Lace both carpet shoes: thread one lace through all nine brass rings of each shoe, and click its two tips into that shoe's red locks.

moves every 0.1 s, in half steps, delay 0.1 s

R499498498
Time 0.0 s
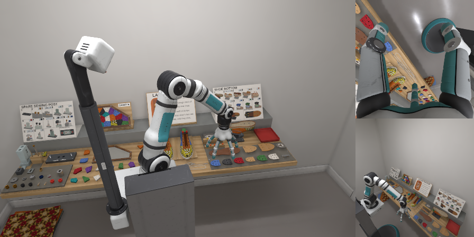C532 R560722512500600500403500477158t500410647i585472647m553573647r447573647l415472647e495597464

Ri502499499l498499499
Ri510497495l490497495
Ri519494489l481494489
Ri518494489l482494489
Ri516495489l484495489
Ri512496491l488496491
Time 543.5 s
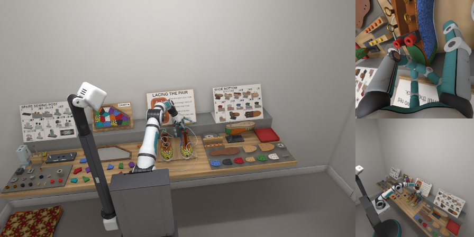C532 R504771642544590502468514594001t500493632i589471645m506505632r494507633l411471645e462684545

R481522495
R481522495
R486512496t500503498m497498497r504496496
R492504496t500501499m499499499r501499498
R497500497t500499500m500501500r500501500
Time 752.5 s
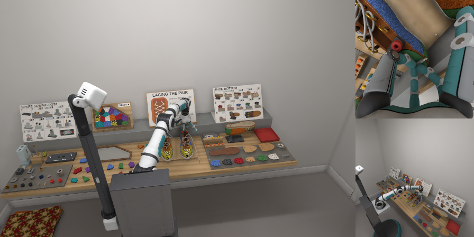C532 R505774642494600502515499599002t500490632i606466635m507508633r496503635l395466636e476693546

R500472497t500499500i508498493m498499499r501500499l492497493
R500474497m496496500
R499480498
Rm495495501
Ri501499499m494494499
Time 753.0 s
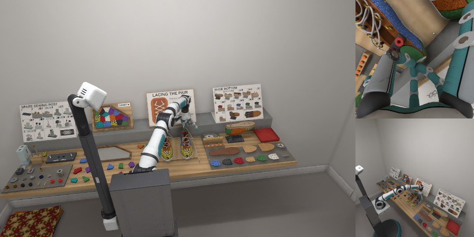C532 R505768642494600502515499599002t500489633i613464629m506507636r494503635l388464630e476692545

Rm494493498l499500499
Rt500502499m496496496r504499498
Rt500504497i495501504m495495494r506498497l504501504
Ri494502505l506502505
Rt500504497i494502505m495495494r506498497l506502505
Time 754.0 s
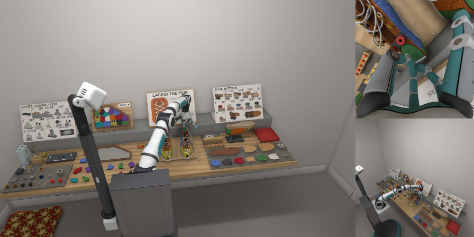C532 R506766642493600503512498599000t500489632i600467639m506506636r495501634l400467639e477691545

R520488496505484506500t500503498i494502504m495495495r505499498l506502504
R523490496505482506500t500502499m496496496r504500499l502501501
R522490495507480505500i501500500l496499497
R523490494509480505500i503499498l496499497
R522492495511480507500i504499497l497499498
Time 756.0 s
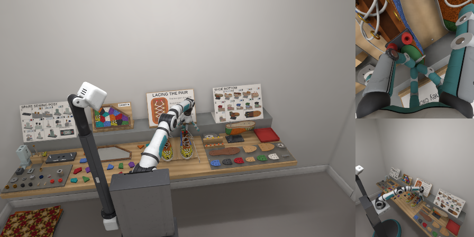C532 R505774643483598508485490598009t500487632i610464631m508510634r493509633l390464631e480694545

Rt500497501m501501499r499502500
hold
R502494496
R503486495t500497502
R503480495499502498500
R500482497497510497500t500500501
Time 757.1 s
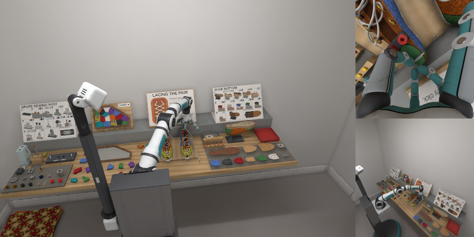C532 R506771643493600504506497600013t500485633i612464630m509512632r491512633l387464629e477692545

hold
R499498496499502498500
hold
R500498497
hold
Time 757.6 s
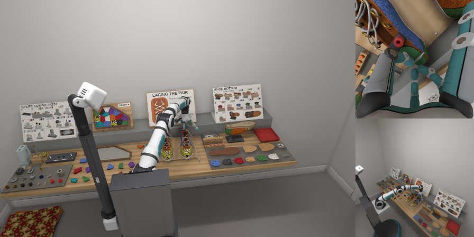C532 R506772643496600502512498599013t500486633i612464630m509512632r491512633l387464629e476692545

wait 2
R496506498499500498500
R492514499498498494500
R492518499
R496514498
R499508496500500500500
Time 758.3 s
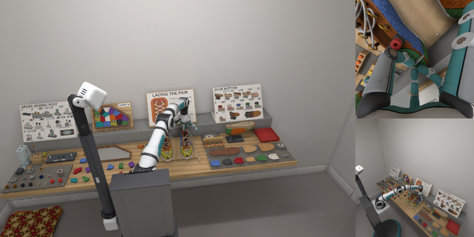C532 R505775643499600501511499599013t500486632i612464630m509512632r491512633l387464629e475694546

hold
R499502498
Rt500502502m498497500r502497500
Rt500503501m497496500r503496499
Rt500503501m497496500
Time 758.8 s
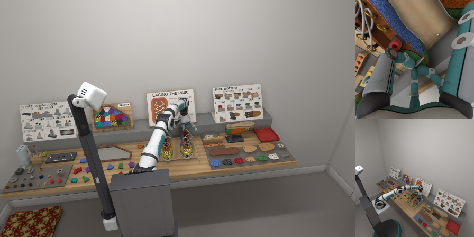C532 R505775643499600501511499599009t500489631i612464630m508511633r492511633l387464629e475694547

Rt500504501m497496500r503496500
Rt500499501m497496500r503496500
Rm499500500r504496501
Rr505494500
Rm500501499r506494499
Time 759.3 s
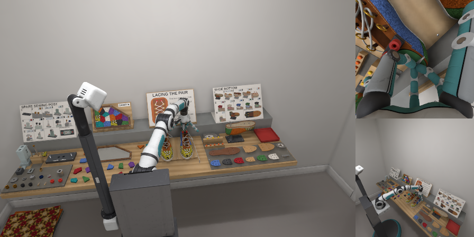C532 R505775643499600501511499599003t500490632i612464630m506507634r494506634l387464629e475694547

hold
Rm498499499r502499499
Rt500503498i498500501m496497497r503498497l501500501
Rt500504497i495502505m495496496r504497496l505501504
R496498495i494502505l507502506
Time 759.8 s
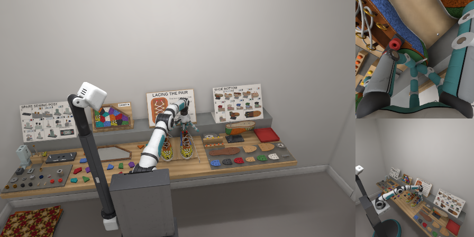C532 R505775643499600501511499599002t500490632i611464631m507508633r496503634l388464630e475694546

R496488495i494502505l506502505
R497478497i492502506l506502505
R500472497i496501503l506502505
R500472497i499500501l506502504
R500474497l505502504
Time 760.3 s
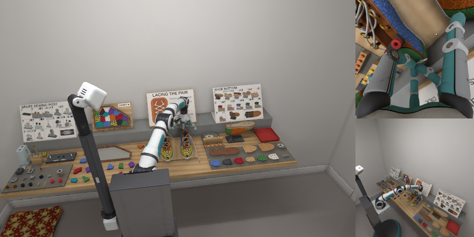C532 R505771643499600501511499599001t500490632i599468641m507508633r496503634l397466638e475692546

R499482498
R499490498l504501502
Rl501500500
R500498497
Ri499500500l503501501
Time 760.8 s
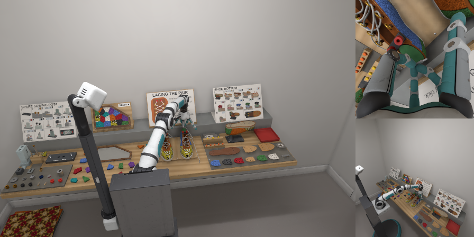C532 R505768643499600501511499599001t500490632i600467640m507508633r496503634l403468641e475692546

Rl505502503
R501494494502500499500i499500501l506502503
R501484489504498499500i496502502l505502503
R503482479509496495500
R508488465515494493500i497501501l503501501
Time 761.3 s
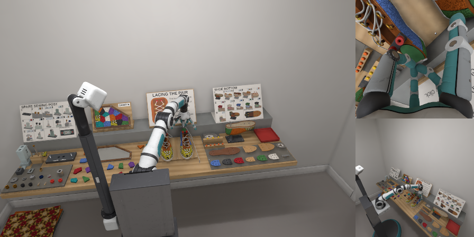C532 R505766642499600503510497599001t500490632i596469642m507508633r496503634l409470644e474685543

R508494457521494491500i496501502l501500500
R509496451522494489500i495501502l501500500
R510498450521492488500
R510498455519494489500i497501502
R506498464516496492500
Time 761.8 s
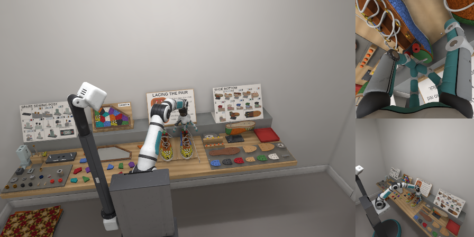C532 R508766631508597522503478598001t500490632i590470644m507508633r496503634l411471645e471664527

R507500461517496489500
R510500450521494485500
R512500446524494485500
R510500450521496488500i501500499
R504508471515498490500
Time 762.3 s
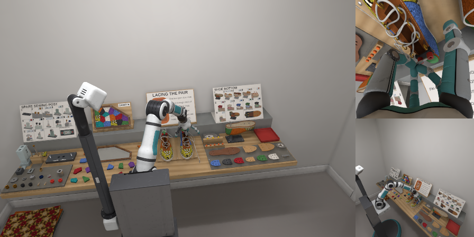C532 R511766620518590540495460592001t500490632i589471646m507508633r496503634l411471645e468653514

R498516491508500494500i500500499
R495522507503500497500i499500500
R495520512
R495512509
hold
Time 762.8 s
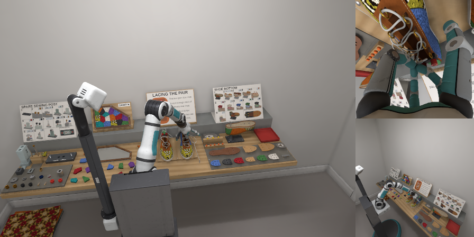C532 R510770619521587545493455589001t500490632i589471645m507508633r496503634l411471645e468654515

hold
hold
R502498499
hold
hold
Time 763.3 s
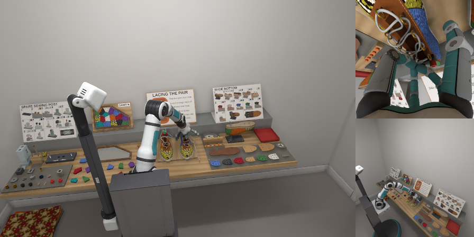C532 R510771620521587545493455589001t500490632i589471645m507508633r496503634l411471645e468655516

hold
hold
hold
R496500498502502499500
R490500500503502497500
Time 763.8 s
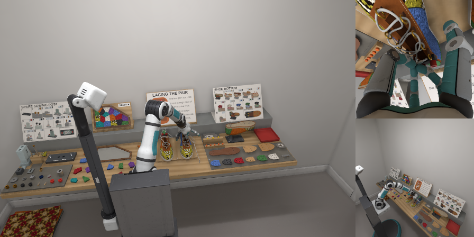C532 R510771620521587545493455589001t500490632i589471645m507508633r496503634l411471645e468655516

R489500499503500500500
R492502499503498503500
R496502498504496507500
R497502500503494510500
R499502498503494510500
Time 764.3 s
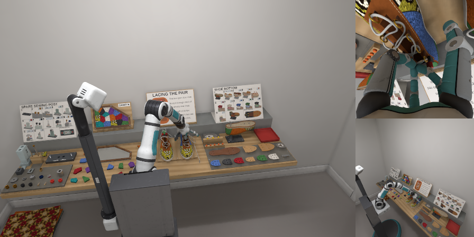C532 R508772620518586548493453588001t500490632i589471645m507508633r496503634l411471645e468655515

R497502500505494509500
R497500500506492511500
R497500500506492511500
R499500498505494509500
R497500500503494510500
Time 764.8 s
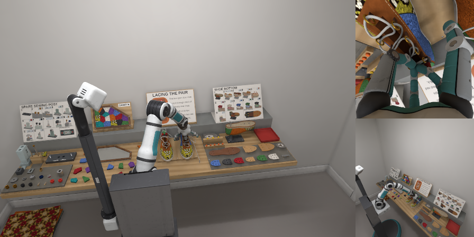C532 R507772621508585552492449586001t500490632i589471645m507508633r496503634l411471645e470655515

R497500500503494510500
R497500500505494512500
R497502500506494511500
R497502500505494509500
R497500497503494510500
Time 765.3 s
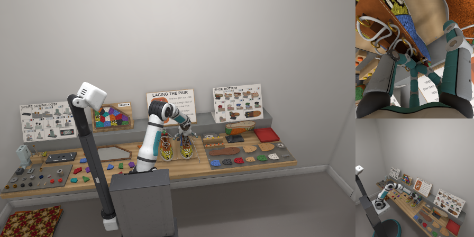C532 R506773621498583555493445583001t500490632i589471645m507508633r496503634l411471645e473656516

R496498498503494510500
R496500498503494510500
R496500498503494510500
R496498498505494512500
R494498499503494510500
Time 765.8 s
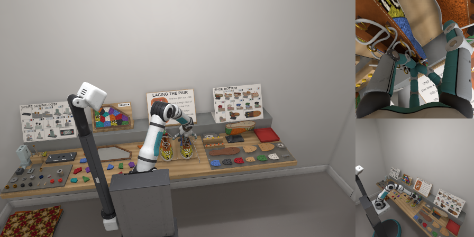C532 R505774621487581557494442581001t500490632i589471645m507508633r496503634l411471645e476658516

hold
Rt500503498i501500500m497497497r504498497l499500500
R497498497501500502500t500502499i504499498m497498498r503499498l496499498
Rt500501499i507498497l493498496
Ri508498496l492497496
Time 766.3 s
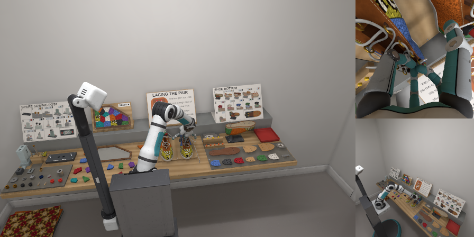C532 R504773622481579558494440580001t500490632i590471645m507508633r496503634l410471645e477658517

Rt500502499i506498497l494498497
Rt500500499i507498495m499499498r501501498l493498496
Rt500498500i511496492m501502499r498505498l489497492
Rt500496501i512496491m502503500r496508499l488496491
Ri510497492m502503500l490497491
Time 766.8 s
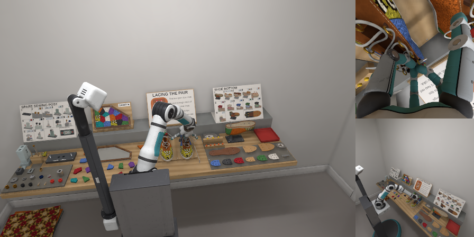C532 R504774621481579558495440580005t500489632i604466636m507509632r494505632l396466636e477658517

Ri506498494
R499496498t500499500
R500486497500500497500i502499498r500501500l496499496
R500476497498500494500l496499496
R498476494494502487500
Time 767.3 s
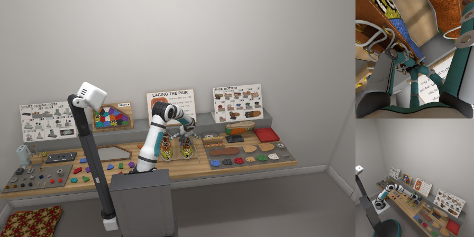C532 R504772621482579558494440580013t500486633i613463629m508512632r491511633l391465633e476657516

R495482494491500479500l496498496
R495486494485500473500
R495488494483500470500
R493488495484500469500l496499496
R492492496486500470500l497499497
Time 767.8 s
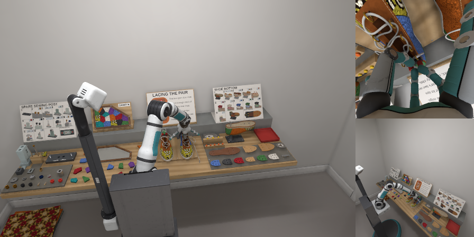C532 R503769620498587550484451586013t500486633i613463629m508512632r492511633l389464631e471654514

R493496498484500472500
R493498498484500472500
R493498498482500468500
R490498498478500464500
R488500502477498459500
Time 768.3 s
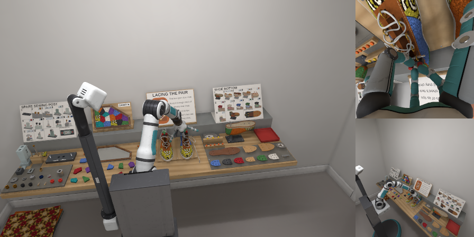C532 R502768619522591536472470591013t500486633i613463629m508512632r492511633l389464631e464654516

R484500503471496456500
R480500504466492453500
R478500505467490454500
R480500504471490462500
R484500503477494472500
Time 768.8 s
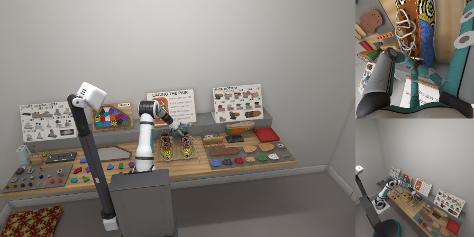C532 R498768620555582515462508592013t500486633i613463629m509512632r492511633l389464630e456660526

R487504500486496483500
R493504498492498491500
hold
hold
hold
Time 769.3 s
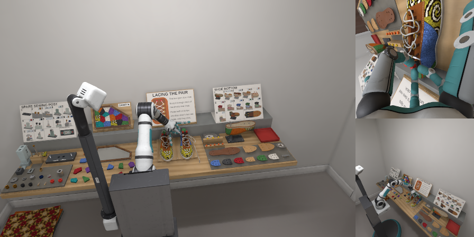C532 R495768621566574508461525589013t500486633i613463629m509512632r492511633l389464630e452665531

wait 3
R502500499
hold
hold
R502500499
R503506497498502507500
R505516496493504514500
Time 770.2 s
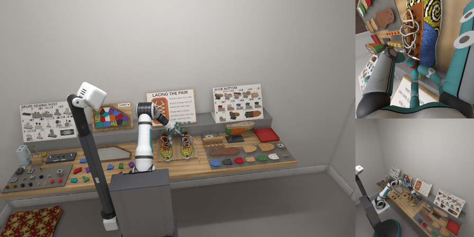C532 R496769621566575508461525589013t500486633i613463629m509512632r492511633l389464630e452665531

R509524495493504514500
R513526497495504509500
R513522497
R509514498
R506506498
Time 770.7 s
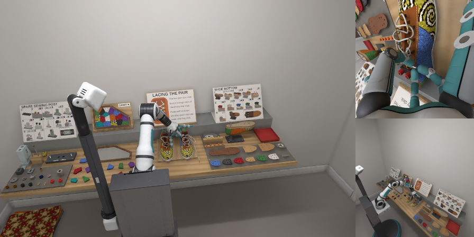C532 R498776620560580502462526589013t500486633i613463629m509512632r492511633l389464630e455668534

hold
hold
Rt500502500m499499500r501498500l499500499
Rt500505500m497496500r503496500
Rt500505500r503496500
Rt500505500m497496500r503496500
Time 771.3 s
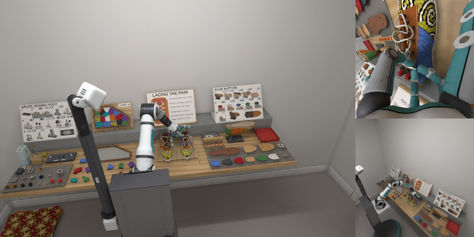C532 R498776620560580502462526589008t500489633i613463629m507510633r493509633l390464631e455669534

Rt500505500m497496500r504495500
Rt500500499m496495501r501499499
Rt500502498i499500501m498499498r502498497
Rt500504496i496501503m497498495r504497495l500500499
Rt500506496i494502505m496497494r505495495l503501503
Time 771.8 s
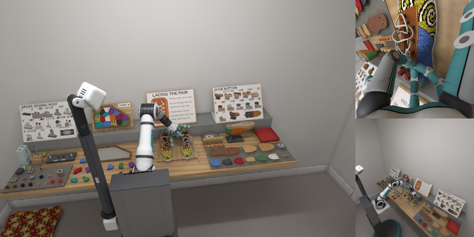C532 R498776620560580502462526589003t500491633i613463629m506506635r493507634l390464632e455669534

Rt500505496i494502505l506502505
Ri494502505l506502504
Ri494502505l505502504
Ri494502504l506502504
Ri494502504l506502504
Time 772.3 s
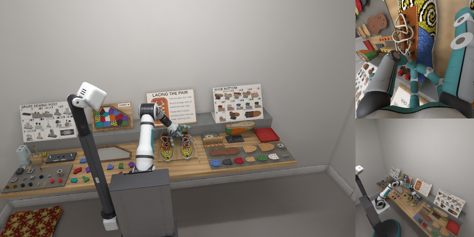C532 R498776620560580502462526589002t500492632i603466637m507507633r494507633l398467638e455669534

Ri494502504l504501502
R499498498i494502504l504501502
R495498497501496502500i493502504l504501502
R491498495501490502500t500504497i493503504l505502503
R488498492500486500500
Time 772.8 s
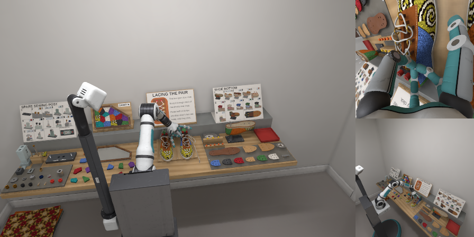C532 R498776620559580503461526588002t500492632i595469642m507507633r494507633l405469642e455668534

R486498493500486500500
R488498492500486500500t500503498i498501501r504496497l502500501
R488496492500486500500m497498497l501500500
R491490492500490500500
R493480495501496502500t500503498i501500500
